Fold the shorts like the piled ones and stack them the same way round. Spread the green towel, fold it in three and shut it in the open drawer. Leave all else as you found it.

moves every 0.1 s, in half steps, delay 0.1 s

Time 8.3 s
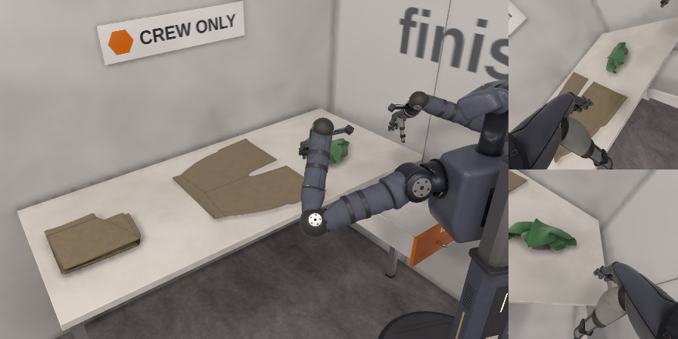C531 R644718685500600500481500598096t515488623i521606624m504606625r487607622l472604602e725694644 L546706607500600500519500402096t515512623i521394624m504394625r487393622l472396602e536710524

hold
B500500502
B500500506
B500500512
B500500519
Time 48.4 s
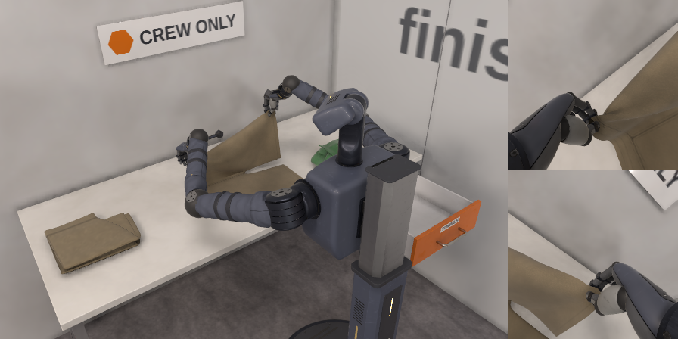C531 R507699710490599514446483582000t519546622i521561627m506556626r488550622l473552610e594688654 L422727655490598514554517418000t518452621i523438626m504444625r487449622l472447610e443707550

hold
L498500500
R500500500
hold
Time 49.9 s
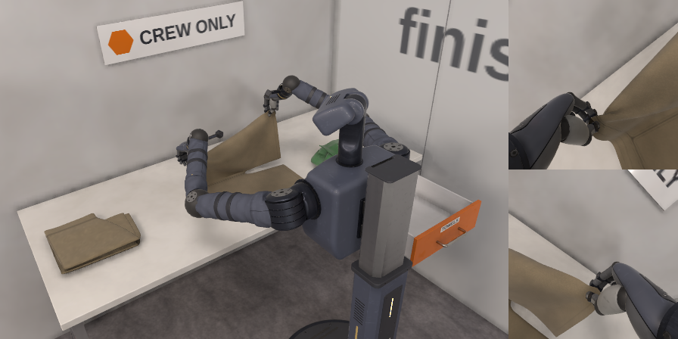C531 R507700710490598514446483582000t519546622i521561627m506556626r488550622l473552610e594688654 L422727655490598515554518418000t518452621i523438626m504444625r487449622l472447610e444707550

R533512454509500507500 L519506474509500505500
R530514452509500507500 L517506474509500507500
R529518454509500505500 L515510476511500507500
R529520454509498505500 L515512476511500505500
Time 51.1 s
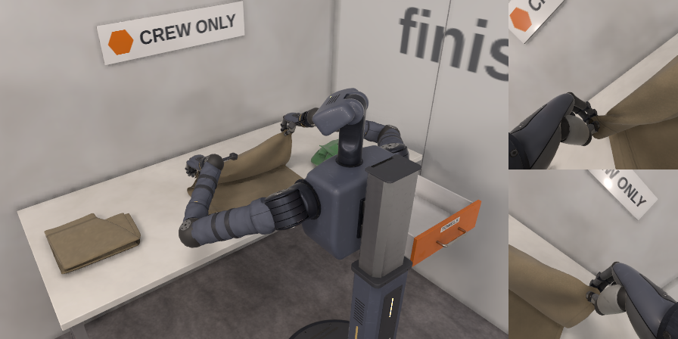C531 R524712682477591535450458576000t519547621i521561627m504554625r488550622l473552610e626704651 L432734641477591535550542424000t518452621i523438627m504444625r487449622l472447610e440721528

R521534461507500505500e535514490 L514518480509500505500
R522536463509500505500 L512518480509500505500e499518474
R522536463509500505500 L512520482509500505500e501514474
R522536463509500505500 L512518482509500507500
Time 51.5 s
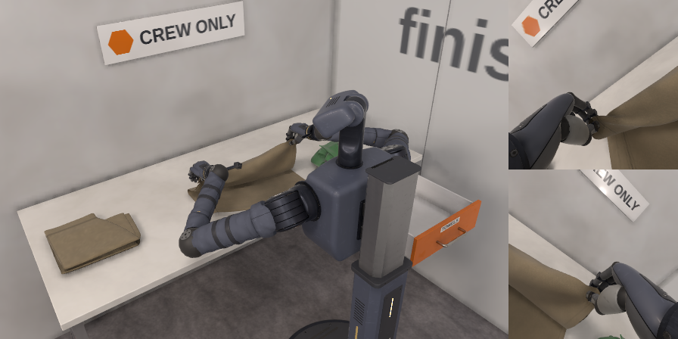C531 R529720674473587541452451573000t519547621i521561627m503552625r488549622l473551610e633708648 L434738637473587541548549427000t518452620i523438627m504443625r487449622l472447610e440725522

R522540463509500505500 L514520482509500507500
R520540465507500505500 L512520480509500505500
R520540467507500505500 L510520483507500505500
R518540468507500505500 L510518485507500505500
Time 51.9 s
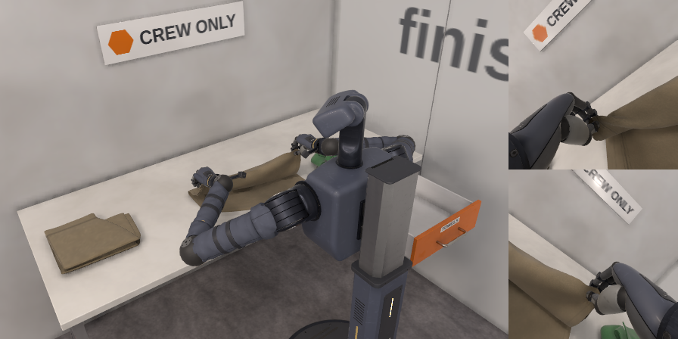C531 R534728667470583546454445569000t519547621i521561627m503552625r488549622l473551610e639712644 L437742633470583546546556431000t518451620i523438627m504443625r487449622l472447610e441729516

R518542470507500505500 L512520484506500503500
R518542470506500503500 L510520483506500503500
R516544470506500503500 L510520485507500505500
R517544472504500503500 L510520485507500505500
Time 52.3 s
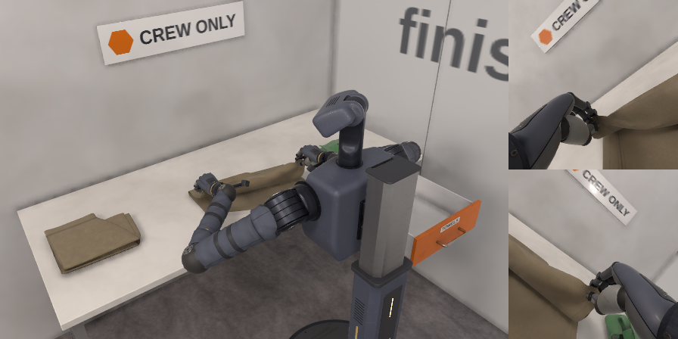C531 R538737660467580551456439566000t519547621i521561627m503552625r488549622l473551610e644717639 L439746630467580550544560434000t518451620i523438627m504443625r487449622l472447610e443732511

R517546474504500503500i498468485 L510520485504500503500
R515546474506500503500e512518484 L508520487504500503500
R515548474506500503500e510518485 L508520487506500503500
R513546478504500503500e510518483 L508520487506500503500
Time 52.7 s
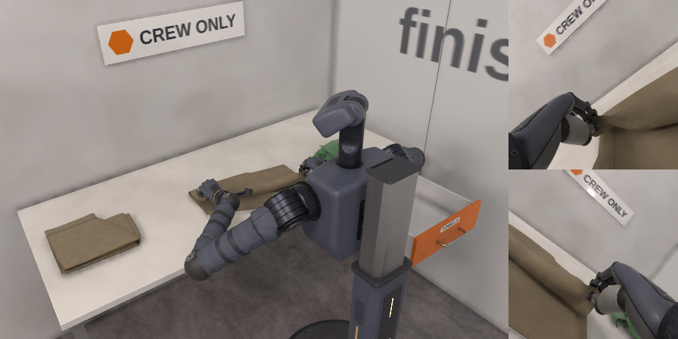C531 R541747654464576554458435563000t519547621i522561627m503552625r488549622l473551610e647722635 L441750627464576554542564436000t518451620i523438627m504443625r487449622l472447610e446736507

R508528487e507512489 L505512491
Re502504498
R500500500500500500500
hold
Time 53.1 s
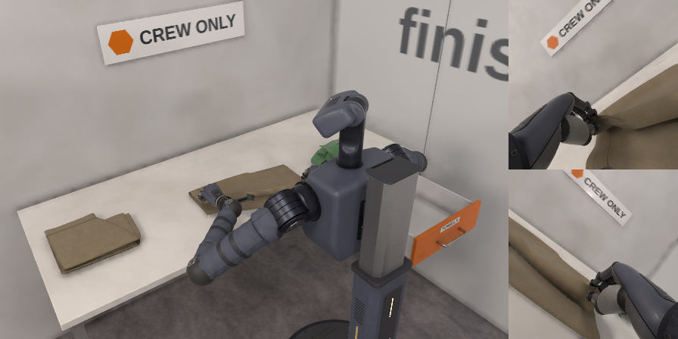C531 R543753651463574556459433562000t519548621i522562627m503552625r488549622l473551610e648725633 L442753625463574556541567438000t518451620i523438627m504443625r487449622l472447610e447738505

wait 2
Rt503532479i498469486 Lt503470481
Rt500522488i498476490m501494497r499503500l500503500 Lt501480489i497523491m500509496r500498500l500498500
Rt498503498i499488495m501501499r499507500l500505500 Lt498499500i498512496m500503499r500495500l500495500
Rt497490503i501495498m501505501r500508500l500508500 Lt497511504i498505499m500499500r500494500l500494500
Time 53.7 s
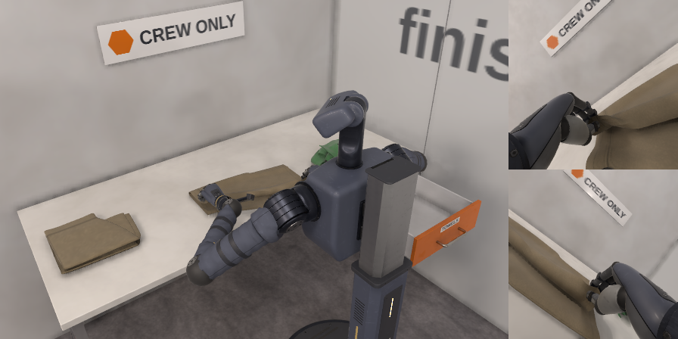C531 R543753651463574556459433562000t518547621i519562627m503552625r487550622l473552610e648725633 L442753625463574556541567438000t518452621i523438627m504443625r487448622l472446610e447738505

Rt496488503i502496498m501505500r500507500l500505500 Lt497513504r500495500
Rt495488503i501496499m500505501l500505500 Lt497512502i498505498
Rt497489501i500502499m500505500r500505500l500506500 Lt498510501i499500499m500497500r500496500l501496500
Rt499495500i500503500 Lt499506500i500497500
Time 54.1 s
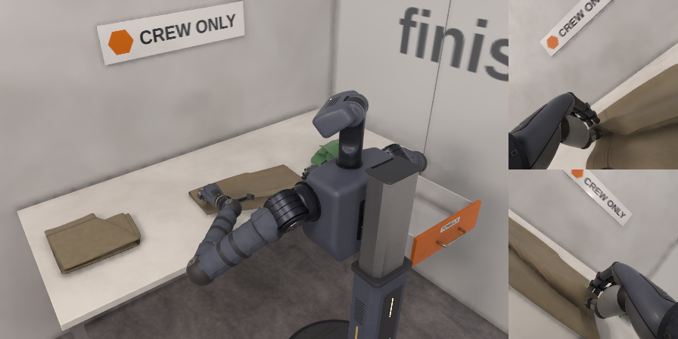C531 R543753651463574556459433562008t515535625i521557625m504558625r487558622l473559610e648724633 L442753625463574556541567438009t515466625i521443625m504442625r487442622l472440610e447738505

Rt501499500m500502500 Lt500501500
Rt501502500 Lt501498499
Rt501499500i500504500m500503500r500503500l500503500 Lt501500500i500496500m500497500r500496500l500496500
Rt500498500
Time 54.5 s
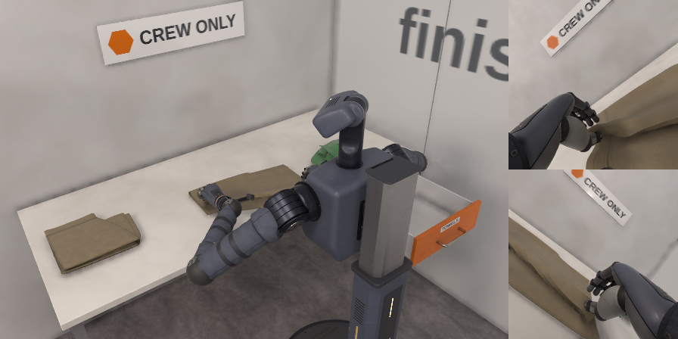C531 R543753651463574556459433562014t515532625i521560625m504561625r487562622l473564610e648724633 L442753625463574556541567438015t514469624i521439626m504439625r487439622l473437610e447738505

hold
Lt500501500m500499500
Rt500496500i500504500m500504500r500504500l500504500 Lt500504500i500496500m500496500r500497500l500497500
hold
hold
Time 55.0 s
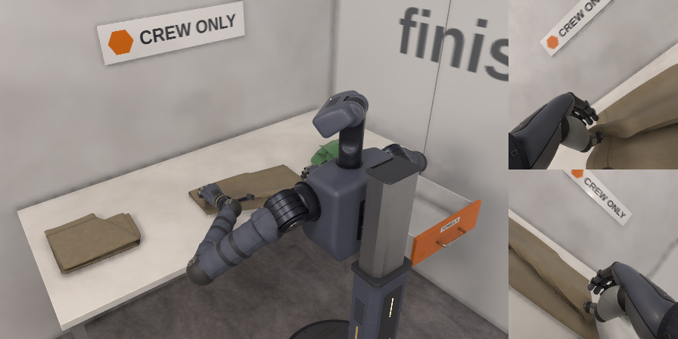C531 R543753651463574556459433562021t515529625i521565625m504565625r487565622l473567610e648724633 L442753625463574556541567438021t515471625i521435625m504435625r487435622l473433610e447738505

hold
Rt500497500i500503500m500503500r500503500l500503500 Lt500503500i500497500m500497500r500496500l500496500
Lm500497500
hold
hold
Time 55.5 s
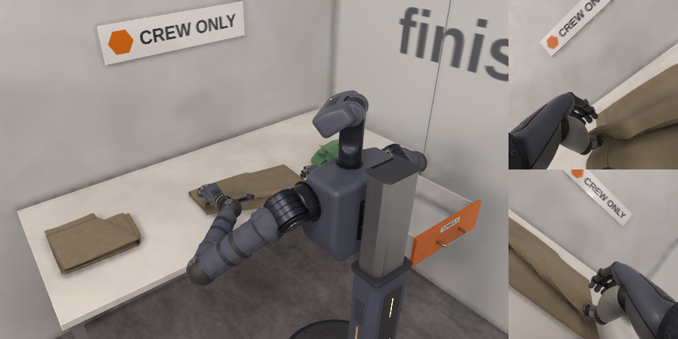C531 R543753651463574556459433562030t515525625i521569625m504570625r487570622l472572610e648724633 L442753625463574556541567438030t514476625i521430625m504430625r487430622l473428610e447738505

hold
hold
Rt500496500i500504500m500503500r500504500l500504500 Lt501504500i500496500m500496500r500497500l500497500
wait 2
Rm500501500
Rt501496500i500503500m500504500r500503500l500503500 Lt500504500i500497500m500497500r500496500l500496500
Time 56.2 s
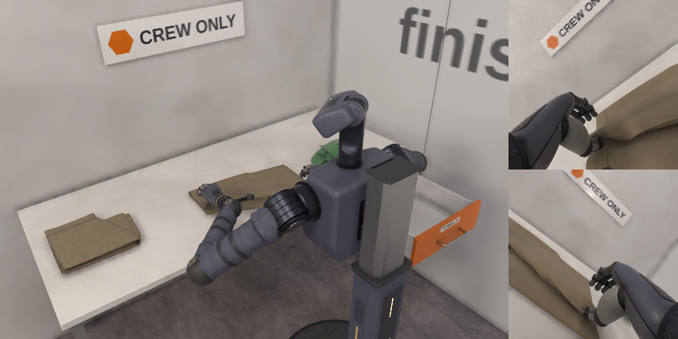C531 R543753651463574556459433562038t514520625i521574625m504573625r487575622l472576610e648724633 L442753625463574556541567438039t515480625i521426626m504426626r487426622l473424610e447738505

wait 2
Rt500499500
Rt500496500i499504500m500503500r500504500l500504500 Lt500503500i500496500m500496500r500497500l500496500
Rm500503500
Ri500503500
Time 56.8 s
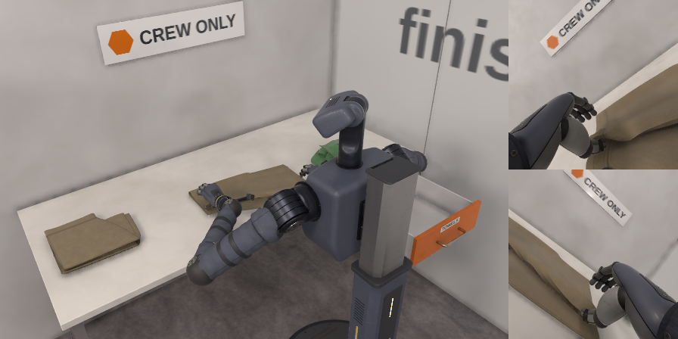C531 R543753651463574556459433562047t515516625i521578625m504578625r487578622l472580610e648724633 L442753625463574556541567438047t515484625i521422626m504422626r487422622l472420610e447738505

hold
hold
hold
R493478505489500493500t500499500i500501500m500501500r500501500l500501500 L502478502489502493500t500502500i500499500m500499500r500499500e481474512
R487458512480500486500t500498500i500502500m500502500r500502500l500502500 L506458503478504487500t500503500i500498500m500498500r500498500l500498500e467454526
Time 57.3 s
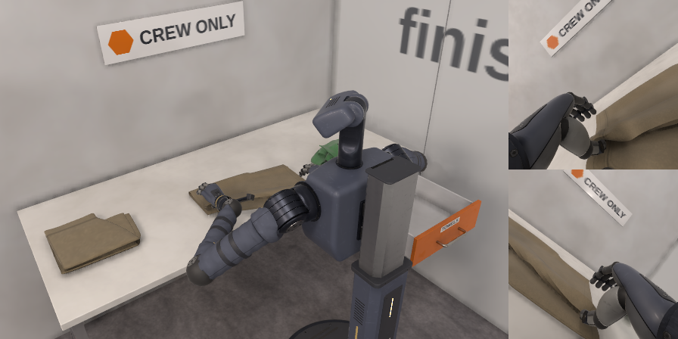C531 R543753651464575555458434563052t515513625i521580625m504580625r487581622l472583610e648724633 L442753625464575555542566437052t515486625i521419626m504419626r487420622l472417610e447738505

R483454512476500483500m500502500 L507454505474504485500r500498500e468452532
R481462510474500483500t500498500i500502500m500502500r500502500l500502500 L509462507474506483500i500498500r500498500
R479472509474500483500 L509472509474506483500i500499500
R479486511476500483500m500501500 L509484511474506485500t500501500i500499500m500499500r500498500l500499500
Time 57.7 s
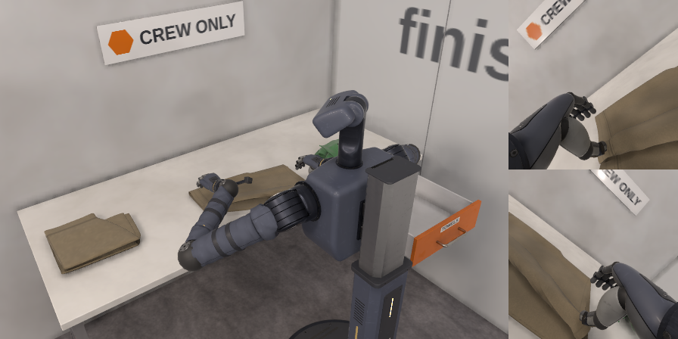C531 R539744653473588540451452573056t515511625i521583625m504582625r487583622l472586610e643719639 L444744626475588541546548425057t515489625i521417626m504418626r487417622l472415610e441728511

R475494513476502483500t500499500m500501500 L510494515474506485500r500499500
R471498514474502483500i500501500m500501500r500501500 L512498519474506487500t500501500i500499500m500499500r500499500
R469498512474502485500 L513500521472506487500
R467500512474502485500t500499500m500501500l500501500 L515500522472506487500t500501500m500499500r500499500l500499500
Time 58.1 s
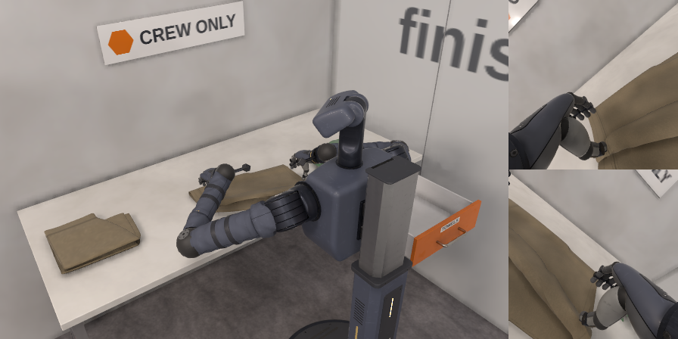C531 R534743655486597522448474581058t515510625i521584625m504583625r487584622l472586610e633717644 L447743629486596523546527415058t515490625i521416626m504417626r487416622l472414610e439723521

R467500514476502485500 L515500524472506487500
R467500514476502483500t500499500i500501500m500501500r500501500e444486519 L515500526474506487500t500501500i500499500m500499500
R465502512476502483500 L515500526474506485500
R465502510476502485500t500499500m500501500l501501500 L515502526474506487500t500501500m500499500r500499500
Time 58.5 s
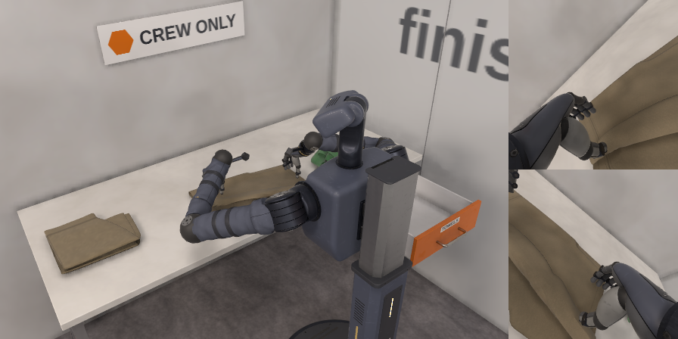C531 R527743657498600503447497585060t515509625i521584625m504584625r487585622l472587610e621716649 L451743633497600503543504410060t515490625i521416626m504416626r487415622l472413610e440719534

R469502508474502485500 L515502526474506487500
R473504507474502485500t500499500i500501500m500501500r500501500 L515502524472506487500t500501500i500499500l500499500
R476504505476502485500l500501500 L513504521472506487500
R480508500478502485500 L512508517476506489500
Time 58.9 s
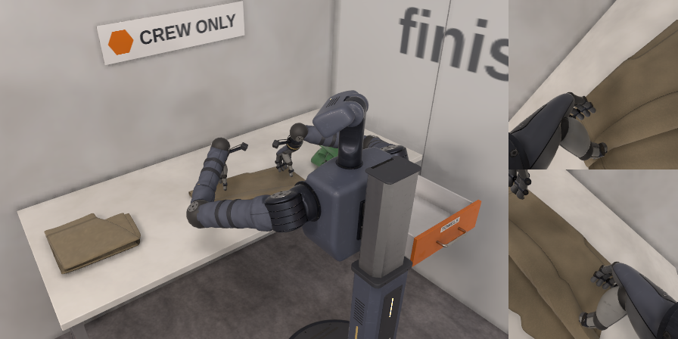C531 R521744658510598483449520584061t515509625i521585625m504585625r487586622l473588610e608714651 L455744638507598481538480410061t515491625i521415626m504415625r487415622l472412610e444715547

R483518496485502490500l499502499 L512518513485504492500
R487530492 L511530509
R489548493 L511548507498500500500e508514501
R491556495500500500500 L509556505
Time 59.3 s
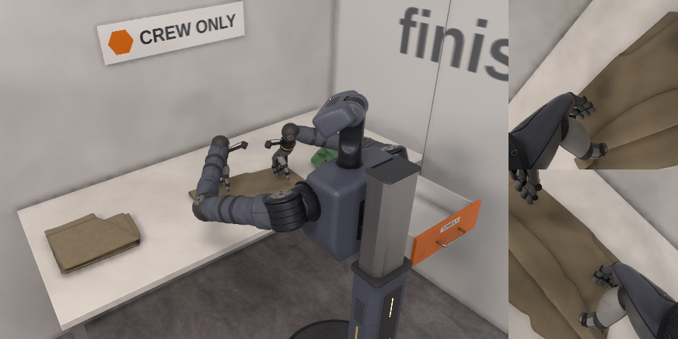C531 R518749657516595474452531582062t515508625i521585625m504585625r487586622l473587610e601715650 L457749640511595472535469411062t515491625i521415626m504415625r487414622l472412610e448714555

R496540497l500503499 L504538503
L502516500
hold
Rl499503499
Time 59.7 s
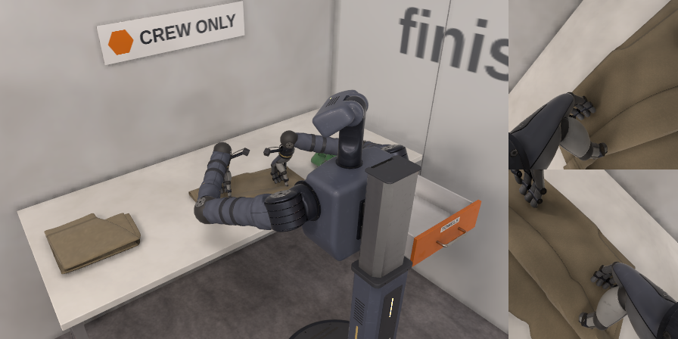C531 R517756657516595473452531582062t515508625i521585625m504585625r487586622l473587610e601718649 L458756641511595471535469412062t515491625i521415626m504415625r487414622l472412610e450717554

R502500498
R503500492 L503498492
R508500483 L508498483
R509498479 L509500479
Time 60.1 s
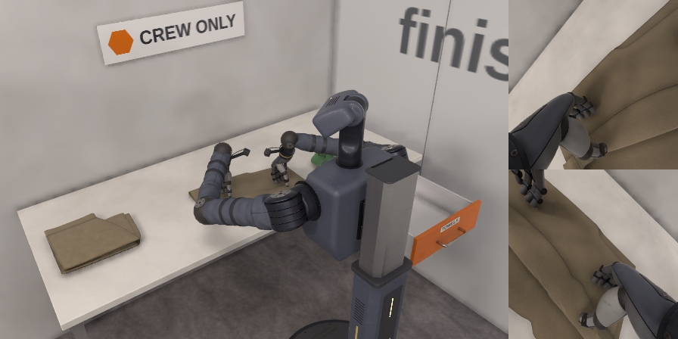C531 R517756655516595473452531582062t515508625i521585625m504585625r487586622l473588610e601718649 L459756639511595471535469411062t515491625i521415626m504415625r487414622l472412610e449717554

R509498479 L509500479
R508500481 L508500479
R508500481 L508500479
R509500479 L509500479
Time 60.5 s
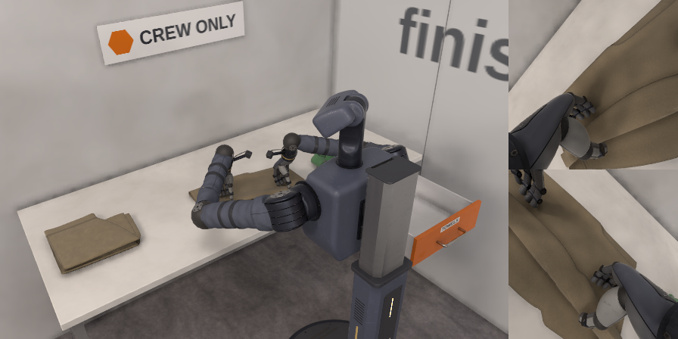C531 R519756651516595474452531582062t515508625i521585625m504585625r487586622l473588610e603719648 L461756635511595471535470411062t515491625i521415626m504415625r487414622l472412610e447718550

R509500479 L509498479
R508500479 L508498479
R508500479 L508500479
R509500479 L508500479
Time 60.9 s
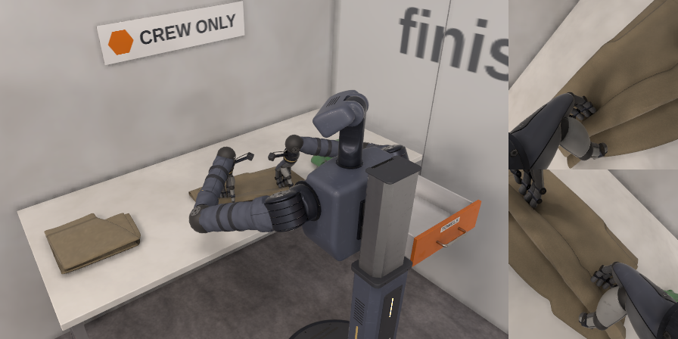C531 R521756646516595474452531582062t515508625i521585625m504585625r487586622l473587610e604720648 L463756630511595472535470411062t515491625i521415626m504415625r487414622l472412610e446720546

R509500479e506498501 L509500479
R508500479 L510500481
R508498479 L508500481
R509500479 L508498479
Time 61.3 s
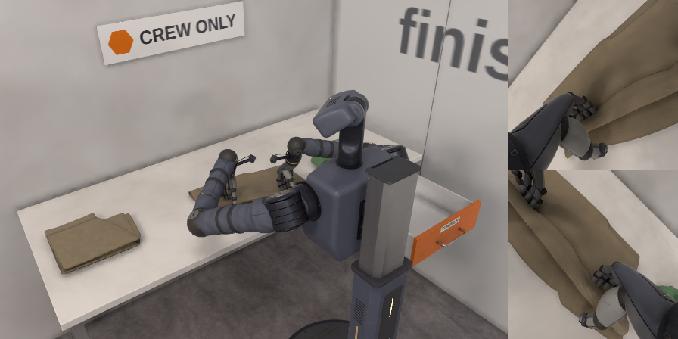C531 R523756641516595474452531582062t515508625i521586625m504585625r487586622l473587610e605720648 L464756626511595472535470411062t515491625i521415626m504415625r487414622l472412610e445721543

R508500481 L510500481
R505500489 L506500487
R502500496
hold
